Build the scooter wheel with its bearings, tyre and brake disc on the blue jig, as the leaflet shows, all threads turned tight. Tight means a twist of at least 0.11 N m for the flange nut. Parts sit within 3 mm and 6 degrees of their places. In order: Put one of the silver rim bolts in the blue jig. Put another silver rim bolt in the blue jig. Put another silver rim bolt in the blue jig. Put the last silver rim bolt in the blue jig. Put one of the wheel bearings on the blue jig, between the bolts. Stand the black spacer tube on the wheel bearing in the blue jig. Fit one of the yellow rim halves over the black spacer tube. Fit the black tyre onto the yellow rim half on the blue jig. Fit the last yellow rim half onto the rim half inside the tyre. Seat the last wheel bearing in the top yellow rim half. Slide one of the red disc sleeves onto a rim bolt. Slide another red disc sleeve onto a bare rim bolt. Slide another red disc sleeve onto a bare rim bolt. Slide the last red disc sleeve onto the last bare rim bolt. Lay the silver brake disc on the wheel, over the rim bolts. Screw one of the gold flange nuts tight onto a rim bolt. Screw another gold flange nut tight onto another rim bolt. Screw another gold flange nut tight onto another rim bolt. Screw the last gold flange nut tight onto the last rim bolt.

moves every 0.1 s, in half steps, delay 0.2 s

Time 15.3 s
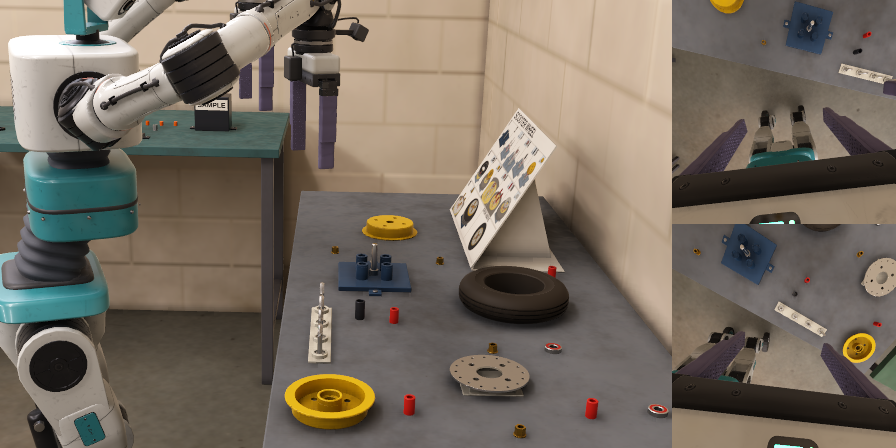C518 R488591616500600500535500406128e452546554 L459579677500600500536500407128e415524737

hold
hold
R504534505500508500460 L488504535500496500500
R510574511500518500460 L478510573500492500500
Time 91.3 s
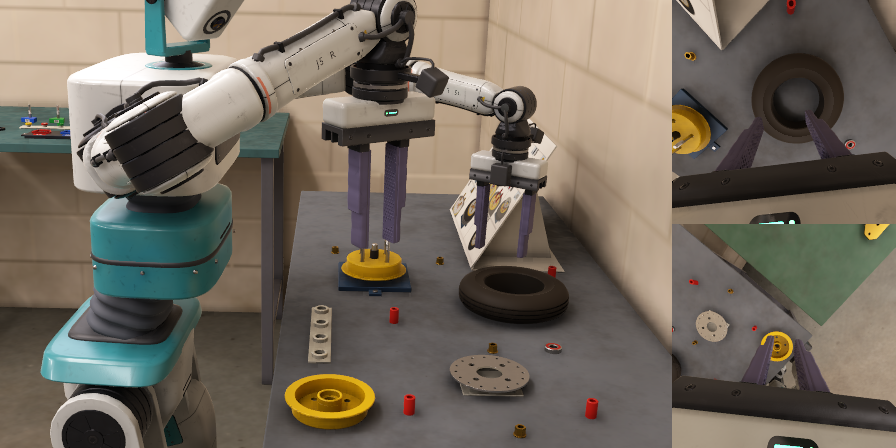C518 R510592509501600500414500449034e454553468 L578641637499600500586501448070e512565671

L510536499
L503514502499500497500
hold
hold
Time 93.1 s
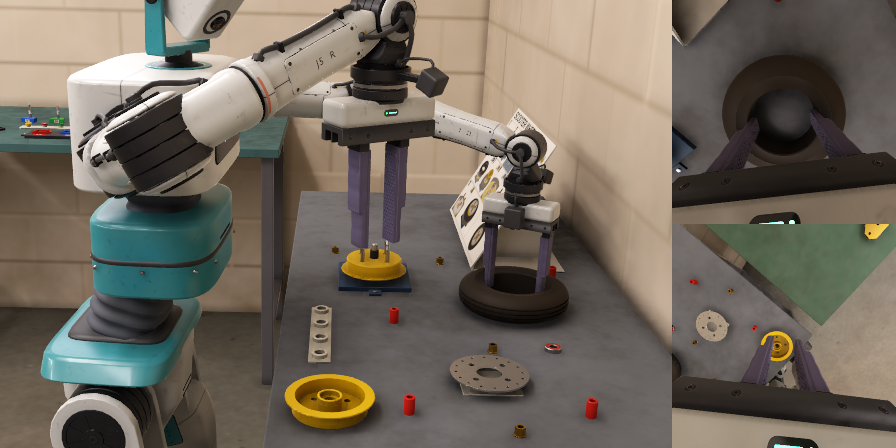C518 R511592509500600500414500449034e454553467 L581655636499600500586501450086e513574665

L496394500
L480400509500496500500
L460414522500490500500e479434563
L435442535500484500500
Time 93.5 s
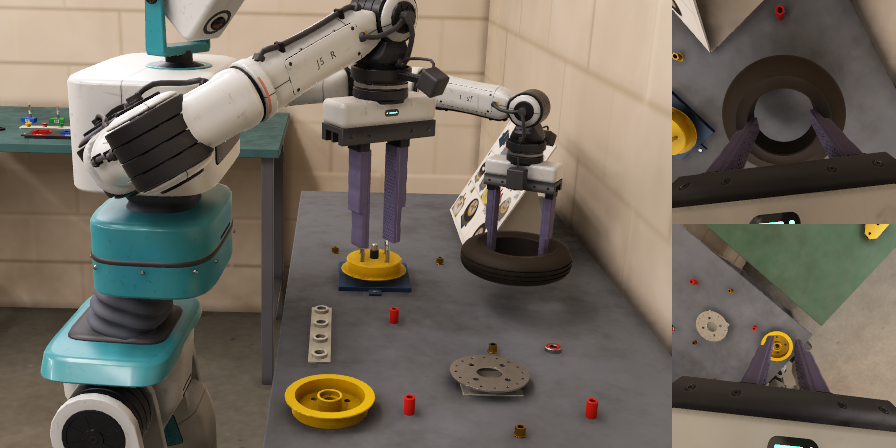C518 R511592509500600500414500449034e454553468 L580634637500600500587500451086e512563670

L414468543500480500500
L402486547500478500500
L397492551499476502500
L393496553499474502500
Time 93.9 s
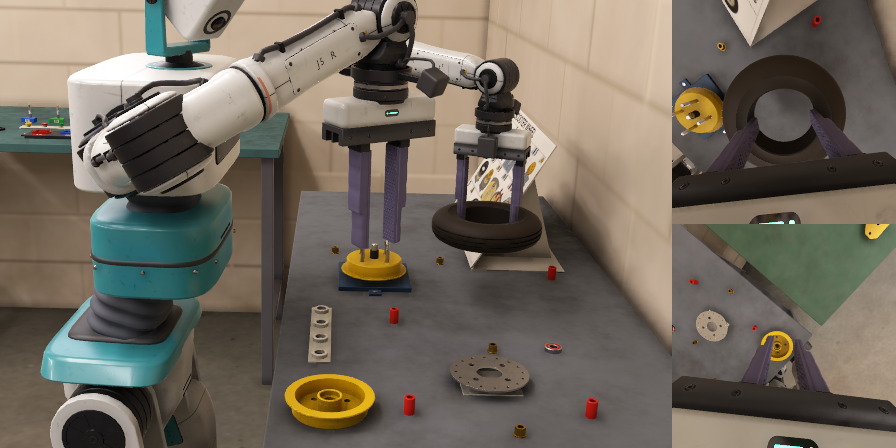C518 R511592509500600500414500449034e454553468 L563626646501600500593499464086e503553692

L392496552499474502500
L392496552500476504500
L393496553500476504500e423504574
L398504549499476502500
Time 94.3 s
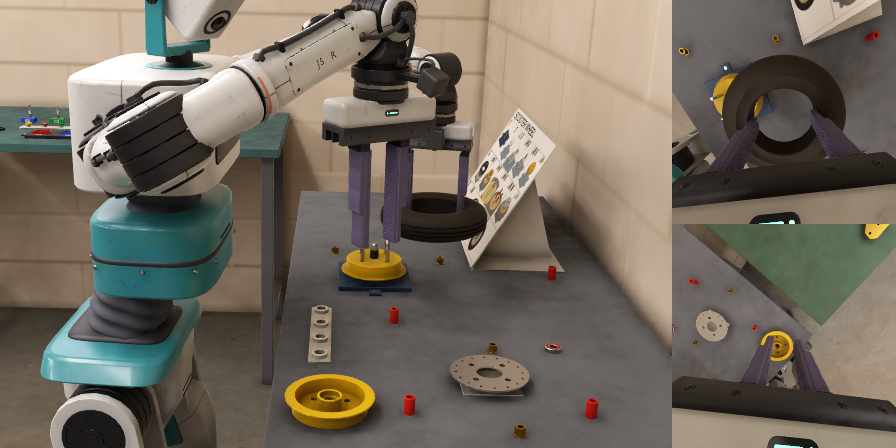C518 R510592509500600500414500449034e454553467 L539626658501600500599499483086e487552712

L407512543499478502500
L433530531501486503500
L469552516501494503500
L488562504
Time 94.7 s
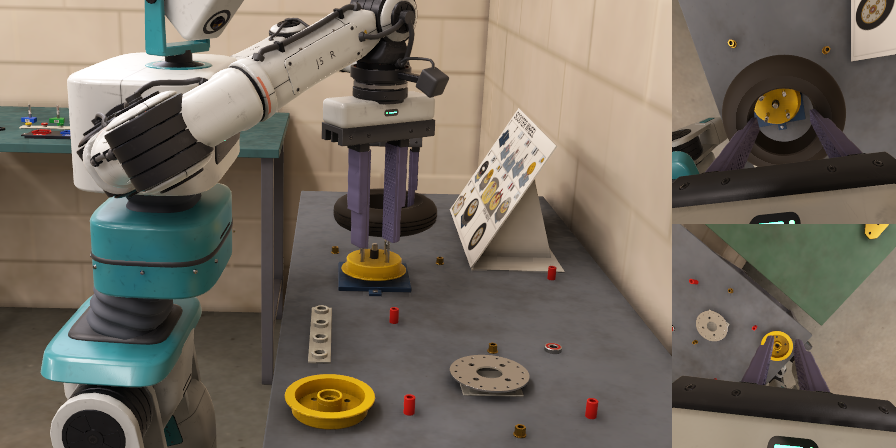C518 R510592509500600500414500449034e454553467 L520630667501600500600499498086e472557725

L494558501
L497534501
L500510500
L501496498500498500500
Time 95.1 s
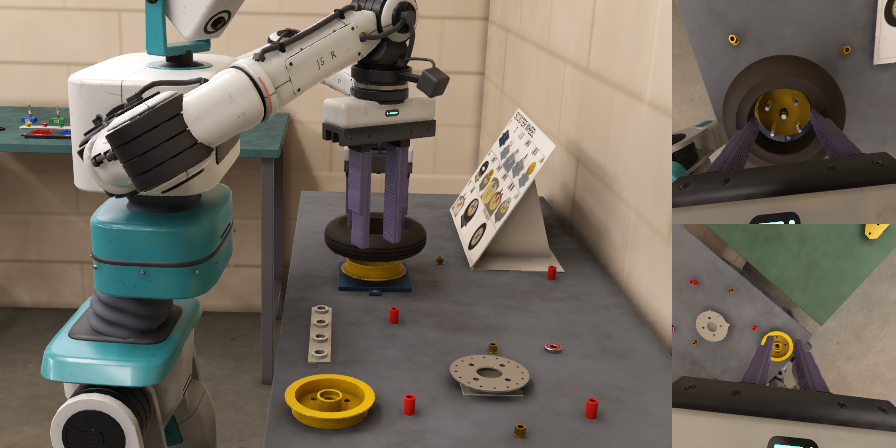C518 R510592509500600500414500449034e454553467 L518642668500600500600500499086e472562726

hold
hold
L500504500e501494498
L501514498
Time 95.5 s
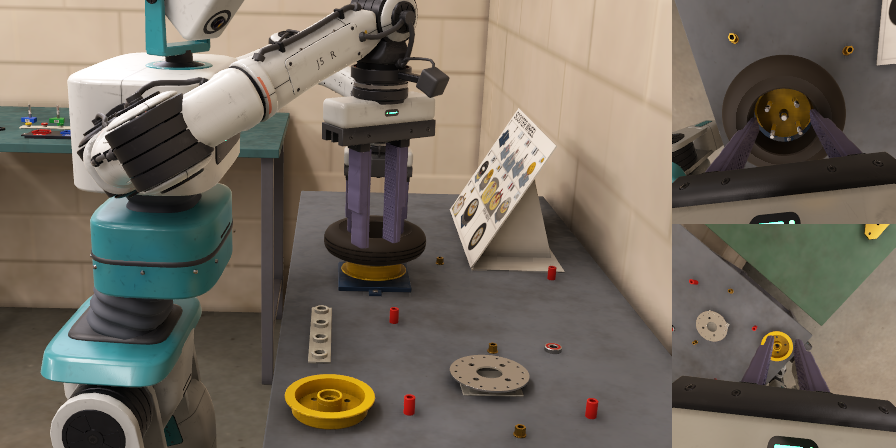C518 R510592509500600500414500449034e454553467 L518643668500600500600500500086e472561726

L501522498
L498526499
L498528499
L500526500
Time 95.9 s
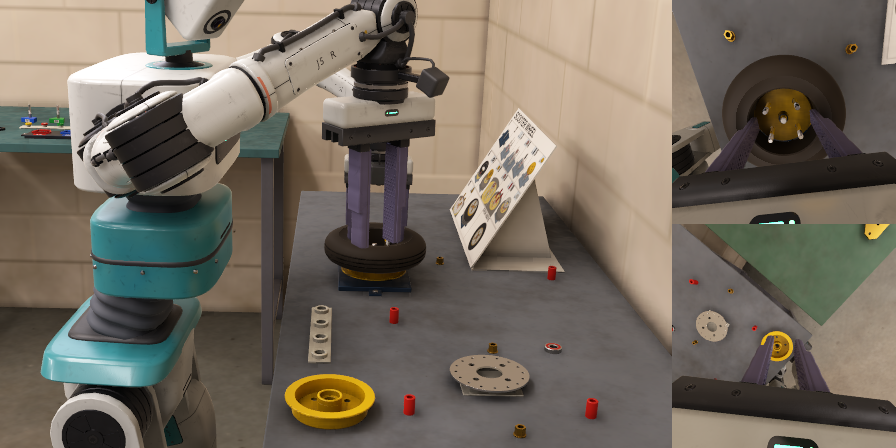C518 R510592509500600500414500449034e454553467 L518648668500600500600500500086e474562725

L500512500
hold
L498498499
hold
L498498499500500500490
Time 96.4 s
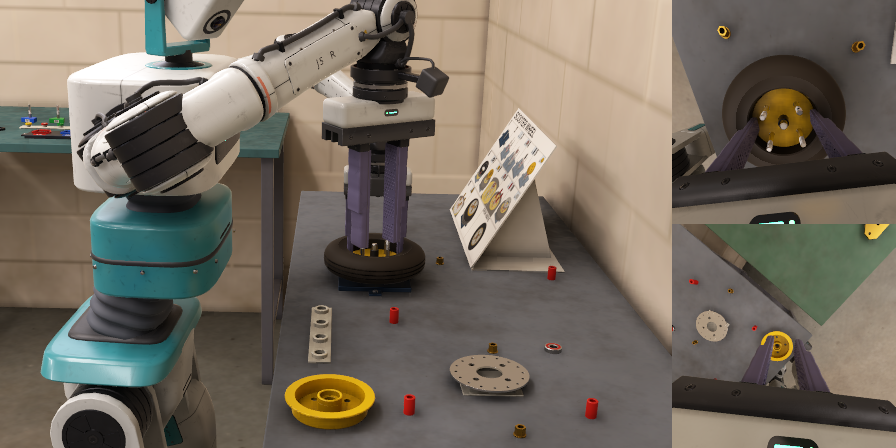C518 R510592509500600500414500449034e454553467 L519652668500600500600500500086e474563725

L498498499500500500490
L498498499500500500490
hold
hold
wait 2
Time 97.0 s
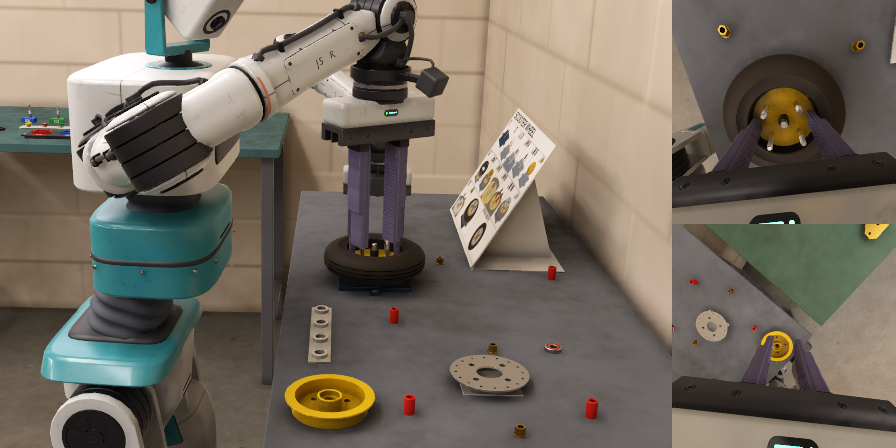C518 R510592509500600500414500449034e454553467 L518652667500600500600500500076e474563725

hold
R491530518500480500522 L500468500
R481564538500460500500 L502436501
R475588551500446500500 L502418501
R473600558500438500500 L502410504e487472501
R471606562502434501500 L505402510e486468500
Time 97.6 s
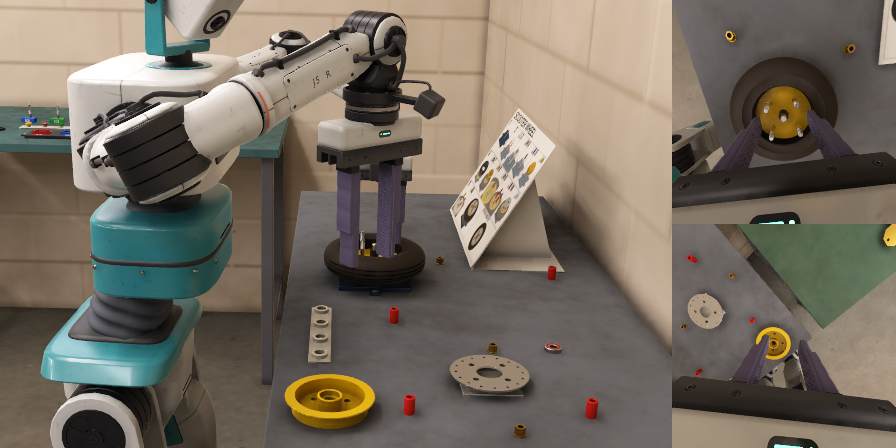C518 R507604516501600499431500428056e454557466 L518640668501600500600499500076e472561726

R471606562502434501500 L507398516
R472608560500438500500e530520509 L509396520
R476606553500444500500e535520512 L509394523
R481602538502460501500e526528507 L511396521
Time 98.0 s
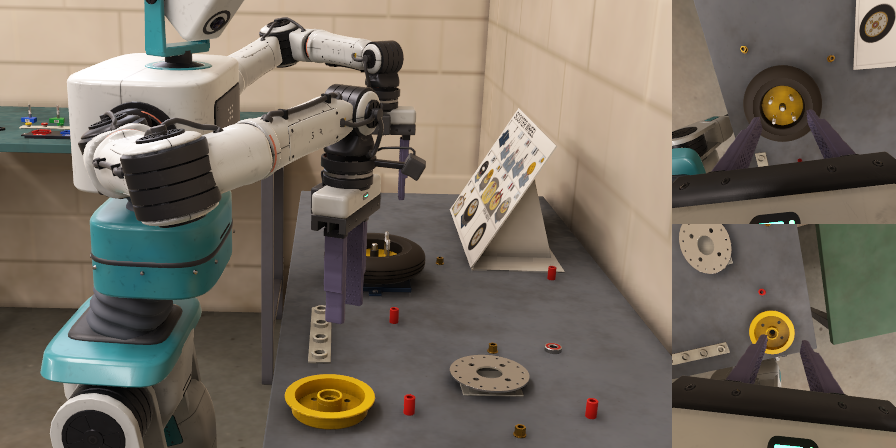C518 R500628530500600499474499404056e459562467 L520617671501600500600499500076e469555726

R489598521503478499500e519534507 L511402521
R496586510e512528503 L508418517
R499568502501498498500e506526502 L507440511
R500538500 L503470507
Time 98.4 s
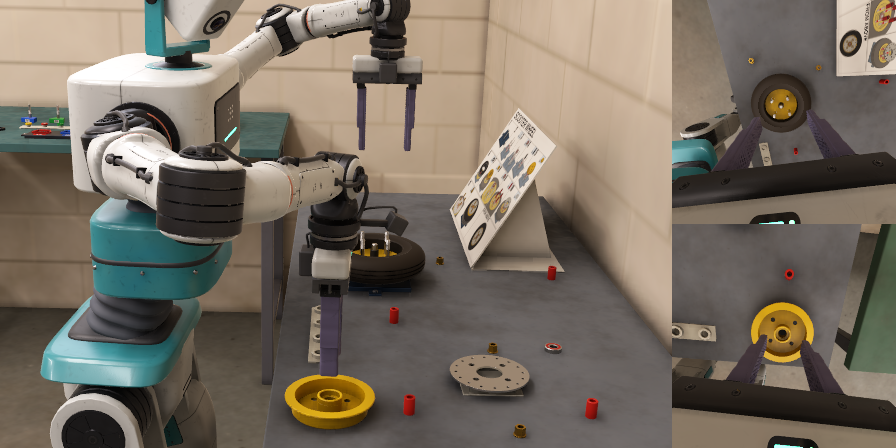C518 R498650535500600500494500400056e465569469 L522595675500600499600500500076e468548724

hold
hold
hold
hold
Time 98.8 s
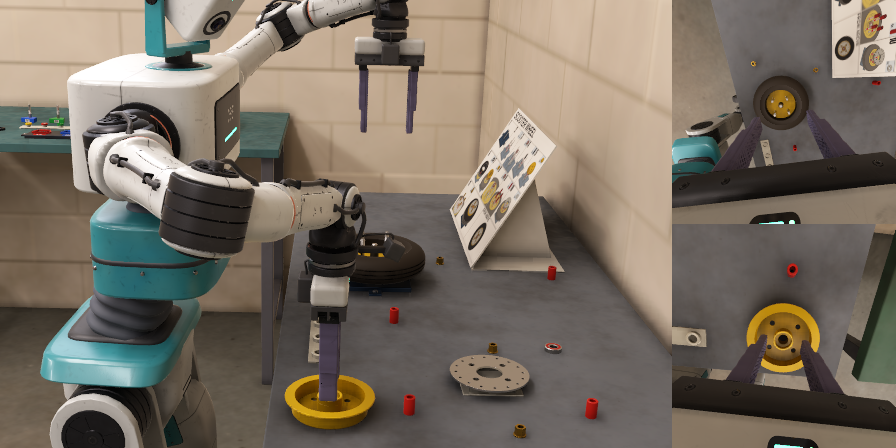C518 R497655535500600500495500400056e465571470 L522592676500600500600500500076e468547724

hold
R502514501
R502528501500502500500
R502532501
R500530500
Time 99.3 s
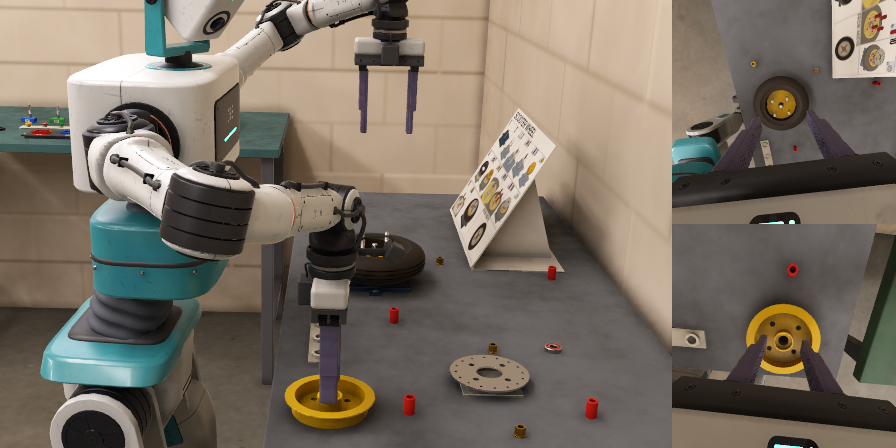C518 R498658536500600500494500400056e466572470 L522592676500600500600500500076e469547724

R500518500
hold
hold
R500500500500500500460
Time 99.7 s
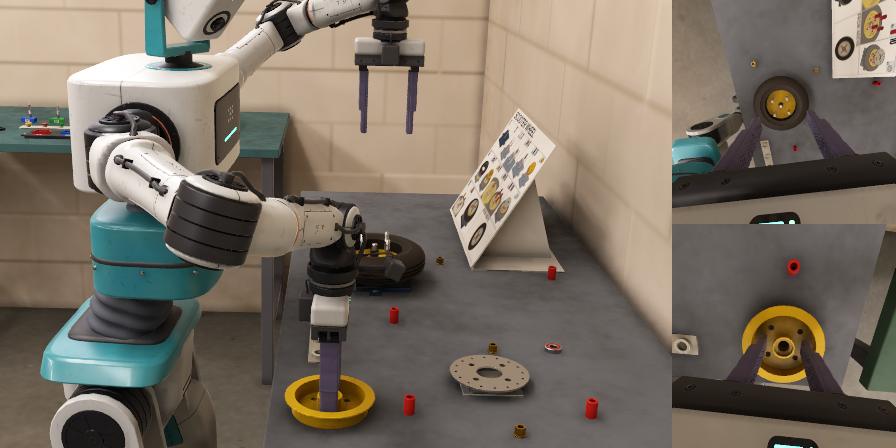C518 R498662536500600500494500400056e467574470 L522592676500600500600500500076e469547724

R500500500500500500460
R500500500500500500460
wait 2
R500500500500500500465
R500500500
hold
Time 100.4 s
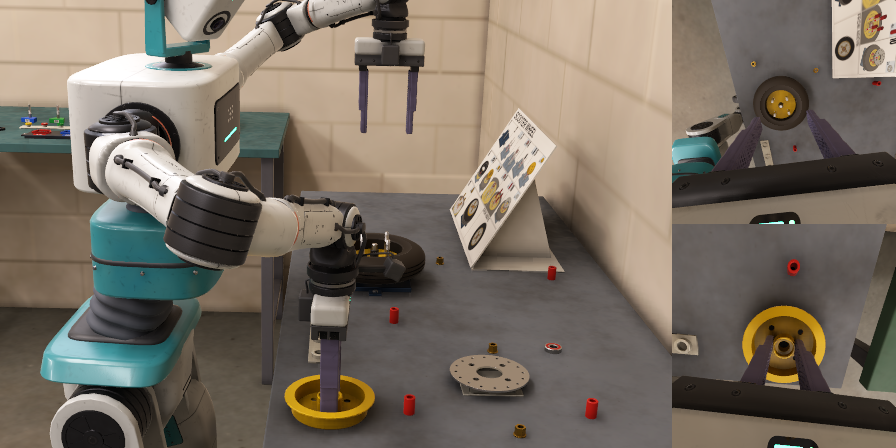C518 R498662536500600500494500400036e467574470 L522592676500600500600500500076e469547724

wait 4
R500462500
R500422500
R500394500e488456497
R500384500e488454497
R500398500e489462498
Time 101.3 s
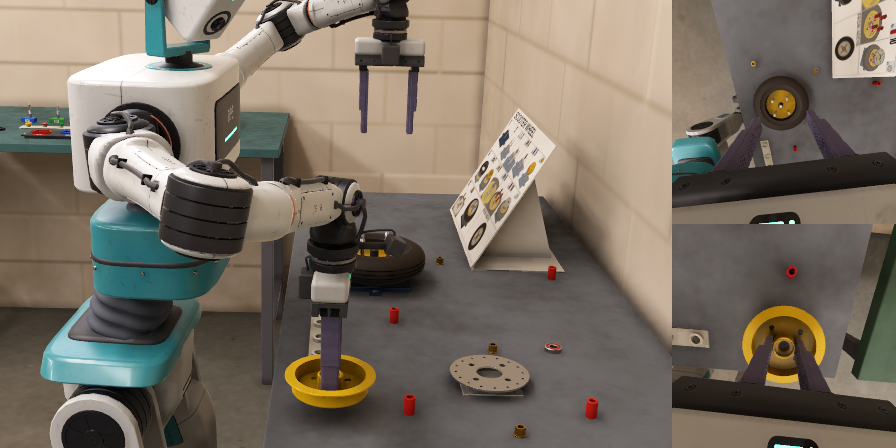C518 R498647536501600500494500400036e464568469 L522592676500600500600500500076e469547724

R499426502e496472502
R500458500
hold
hold
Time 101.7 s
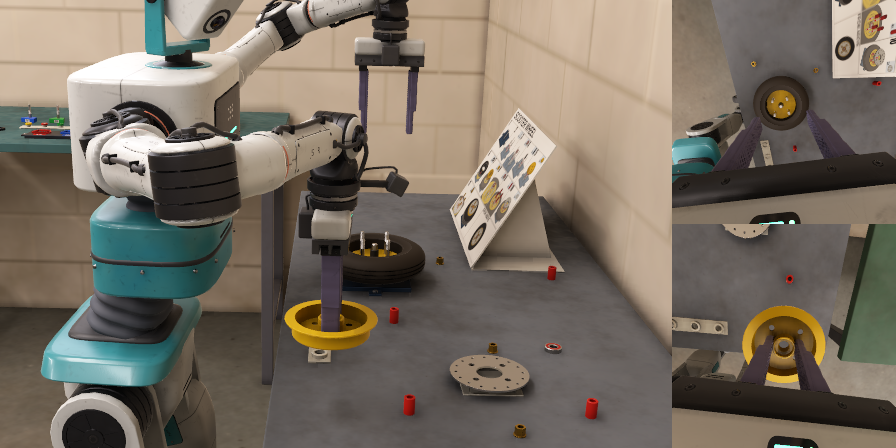C518 R498630536500600500494500400036e462562469 L522592676500600500600500500076e469547724

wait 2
B499500500
B492500500
B479500500
R497496501500500500500 B464500500
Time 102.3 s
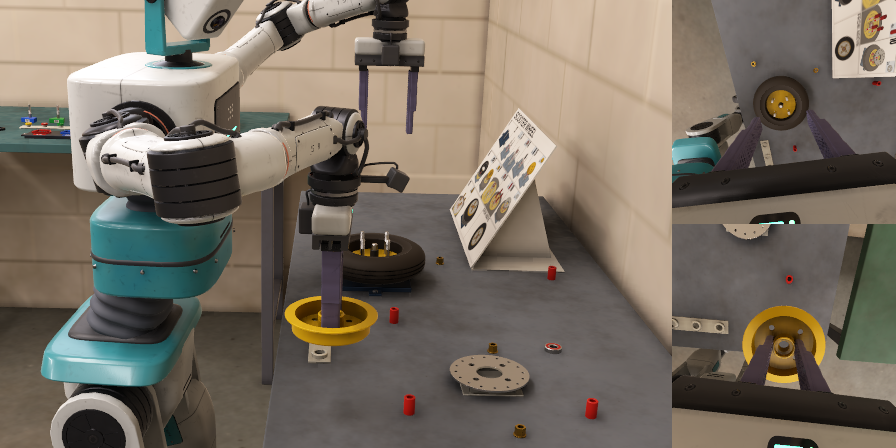C518 R497631536500600500494500400036e461562469 L522592676500600500600500500076e467547724

R494496501 B452500500
B445500500
B443500500
B446500500
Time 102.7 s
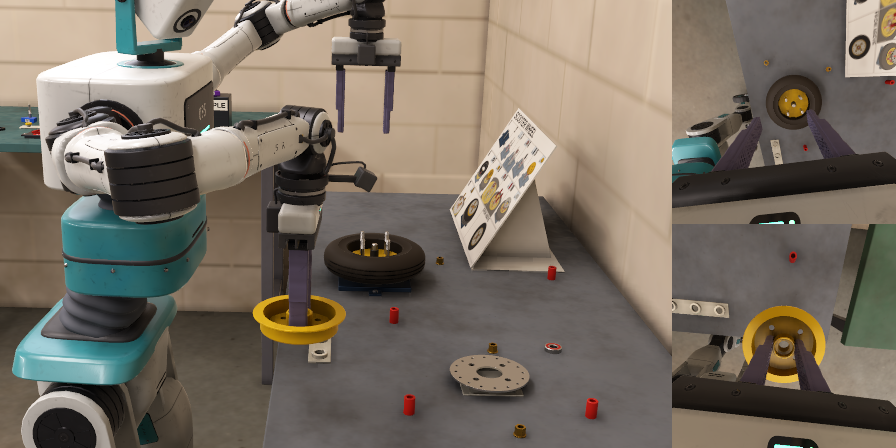C518 R480631537500600500494500400036e442562471 L505592677500600500600500500076e448547725

B453500500
B463500500
B476500500
hold
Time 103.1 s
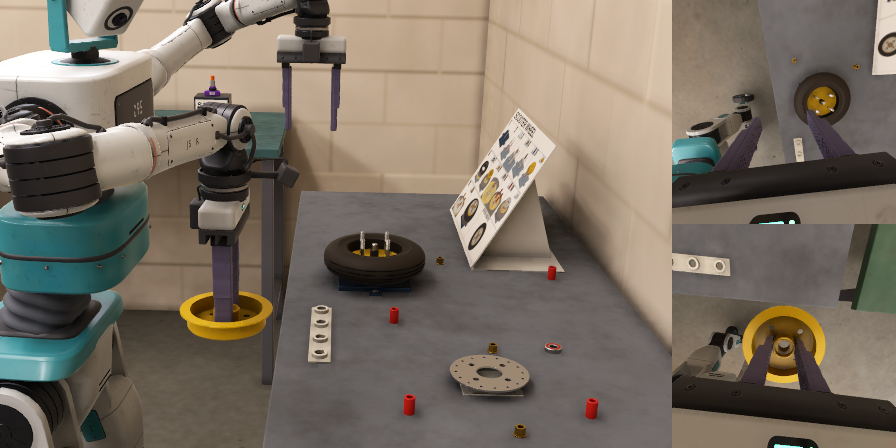C518 R457630538500600500494500400036e420562472 L481591679501600500600499500076e426547727

B500500505
B502500515
B500500526
B499500536
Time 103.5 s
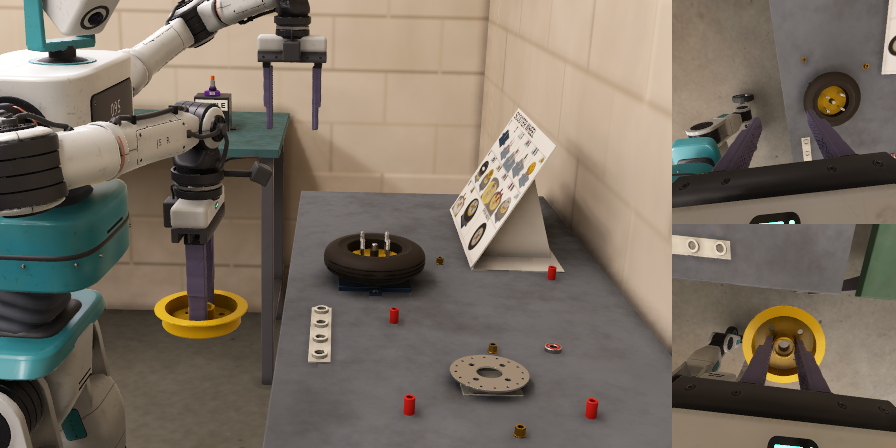C518 R454631539500600500495500400036e421562473 L477592680500600500600500501076e422547728

R499498502 B499500545
L499500502 B500500553
R502498501 B500500561
L499500502 B500500567
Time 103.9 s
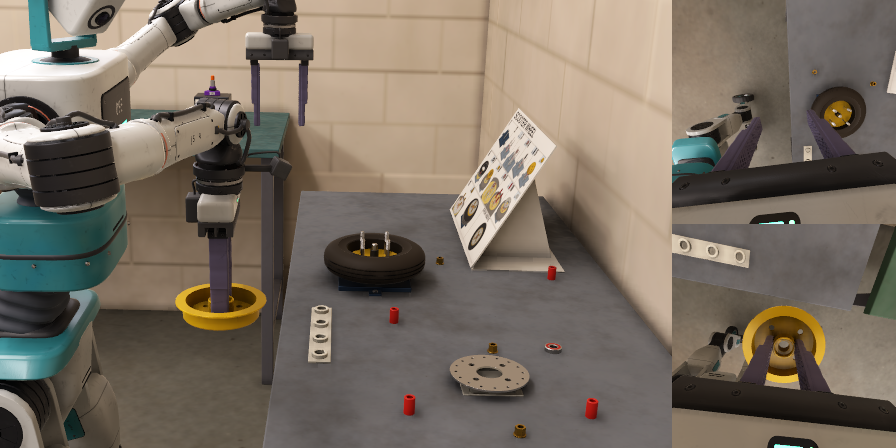C518 R461631550500600500507500400036e438562480 L467592692500600500599500513076e404547733

R499498502 L499500502 B500500571
B500500575
B500500577
B500500577
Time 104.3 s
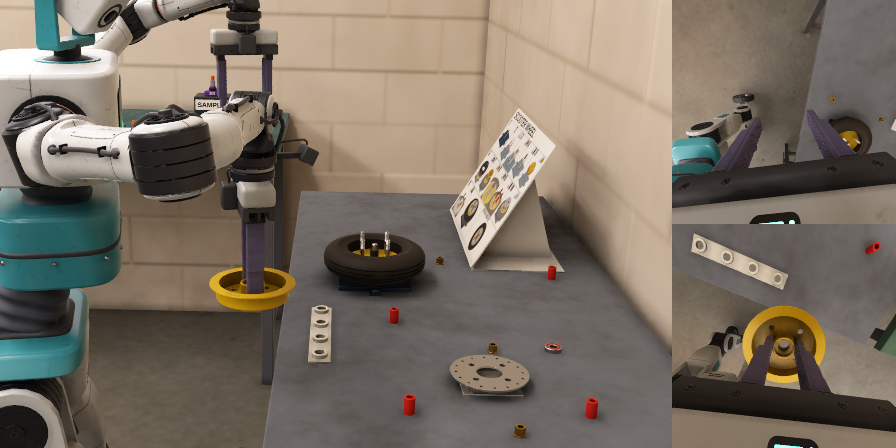C518 R470631569500600500528500404036e463562497 L445592710500600500594500534076e374547736

R500498500 B500500576
B500500573
B500500569
B500500564
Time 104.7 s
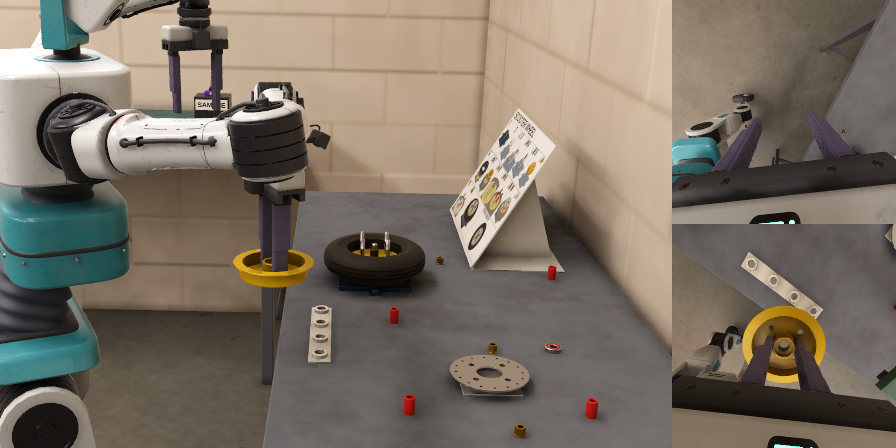C518 R475631593500600500550500413036e485562521 L418592723500600500583500555076e343547732

B500500558
B500500550
B500500540
B500500531
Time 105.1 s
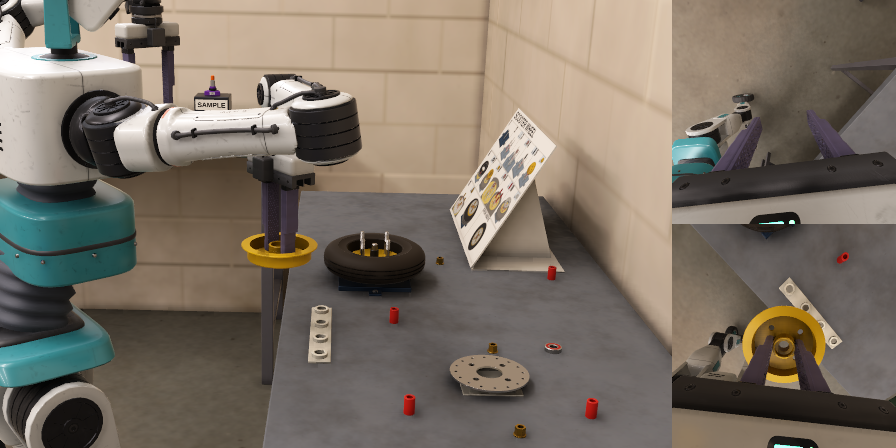C518 R475631612500600500566500425036e498562542 L393592729500600500571500570076e320547724

L503500499 B500500521
R501498498 B500500510
L503500499 B503500501
B513500495
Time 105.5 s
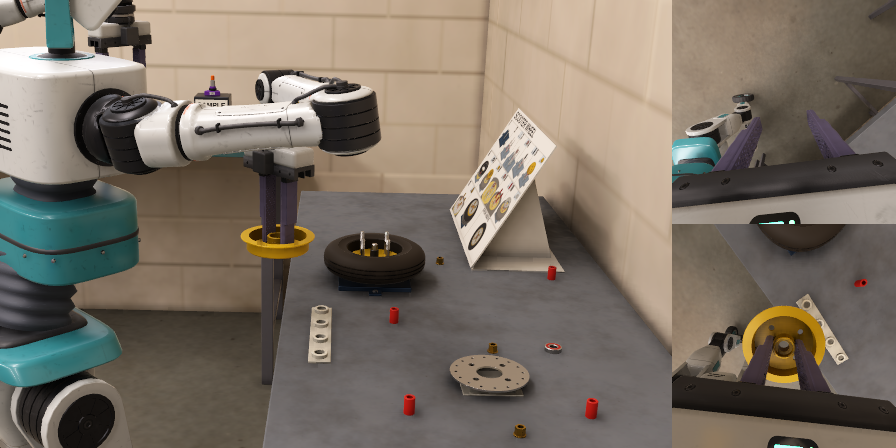C518 R474630621500600500572500430036e502562551 L383592730500600500565500576076e312547720

R500500500 B526500490
B538500486
B548499483
B555499480
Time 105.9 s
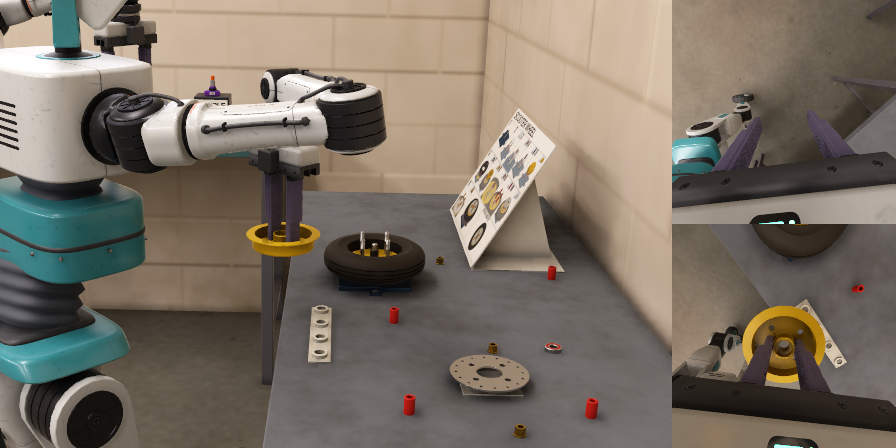C518 R479630624500600500570500429036e507562554 L391592735500600500566499575076e322547729

B560499478
B561499477
B560499478
B556499479
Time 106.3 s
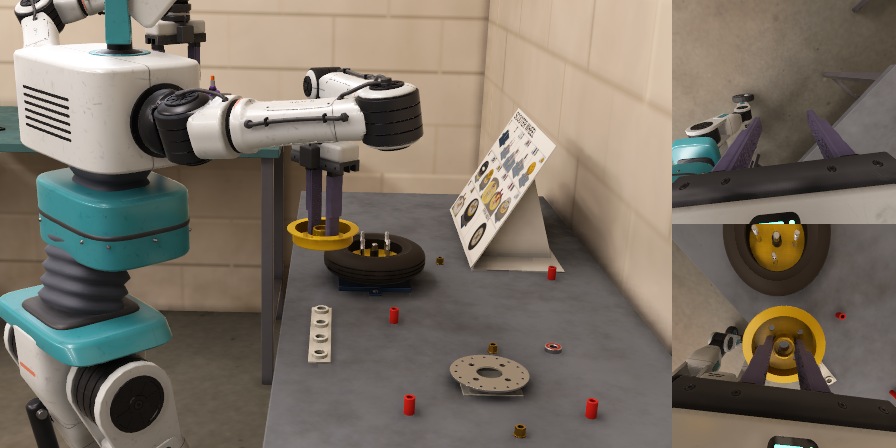C518 R499631635500600500566500425036e523562564 L418592752500600500571500570076e350547750

R499498497 L499498497500502500500 B549499482
L498498499 B539499485
R498498499 B528499489
B516500494
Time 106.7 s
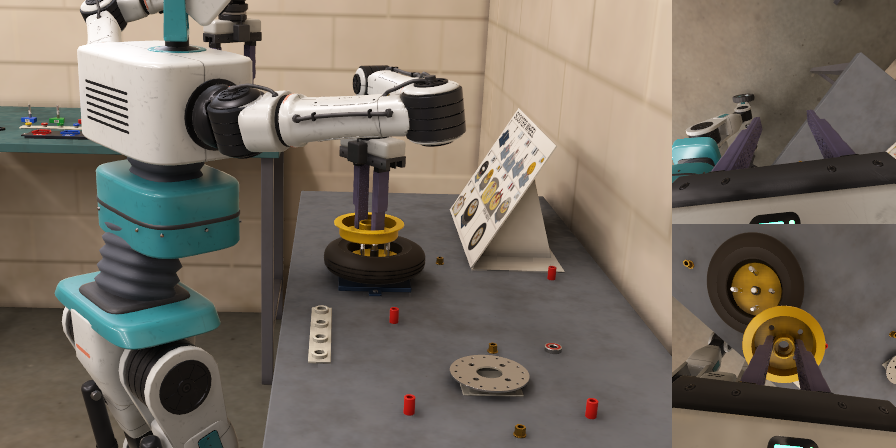C518 R518631644500600500561500421036e536562571 L445592766500600500576500565076e375547767

hold
hold
hold
R500498500
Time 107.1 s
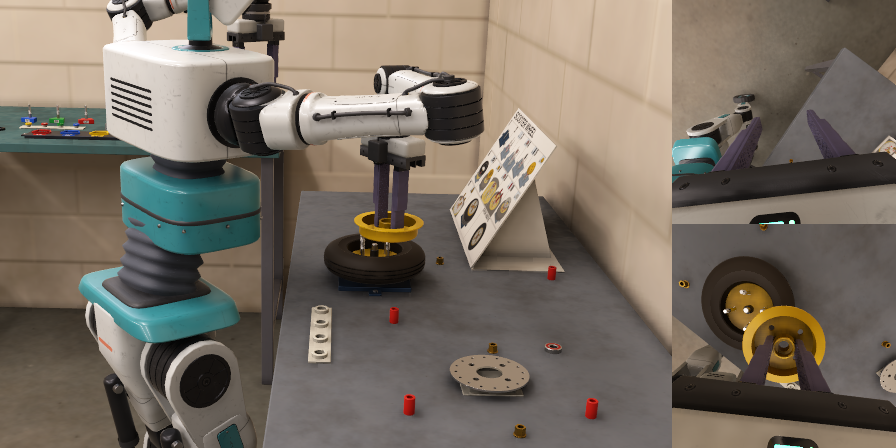C518 R523631646500600500560500420036e539562572 L451592769500600500577500564076e379547770

hold
hold
hold
R494498532500526500500
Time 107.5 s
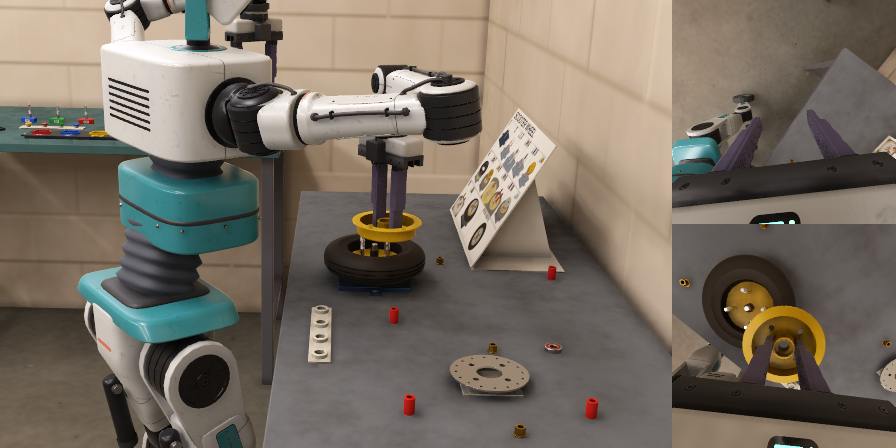C518 R523631645500600500560500420036e539562572 L451592768500600500577500564076e379547770

R488500568500556500500
R483502591500572500500
R484508594500578500500
R486526567503556499500e509496576
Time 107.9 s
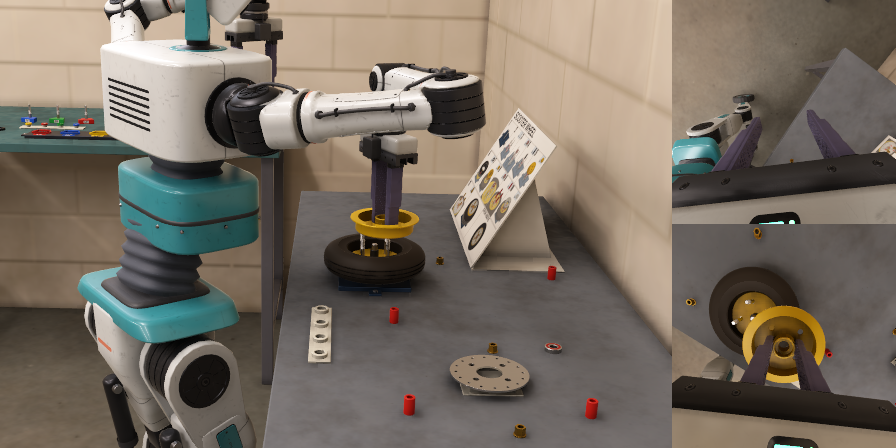C518 R521631655500600499535499406036e543560587 L451592768500600500577500564076e379547770

R493540533503528499500e505506534
R498528511502512501500
hold
hold
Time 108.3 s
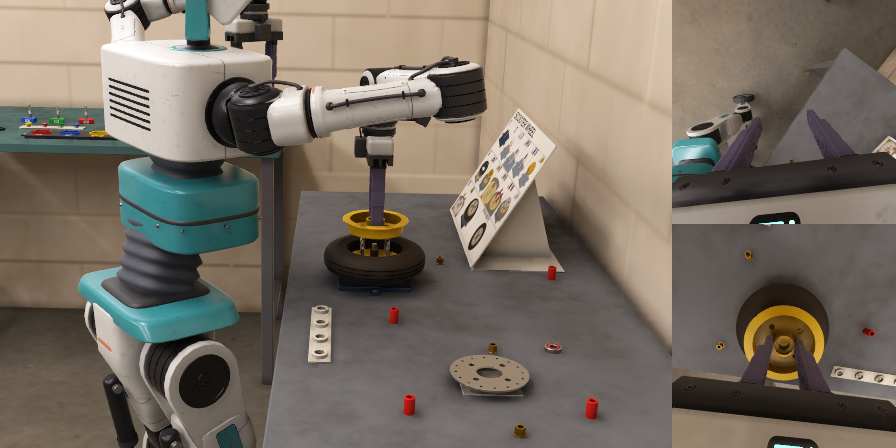C518 R518637668500600500500500400036e545560598 L451592769500600500577500564076e379547770

hold
hold
R500506500
R500518500500498500500
R500534500
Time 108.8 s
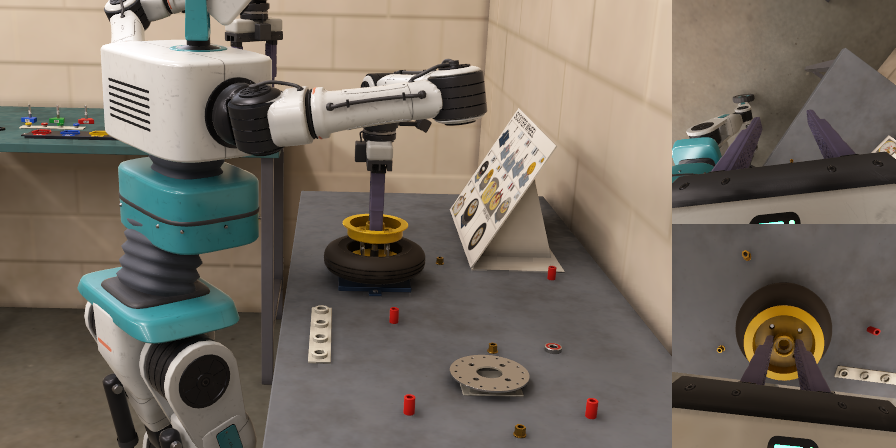C518 R519638668500600500499500400035e545560598 L451592768500600500577500564076e379547770

R500544500
R500542500
R500532500
R498518499
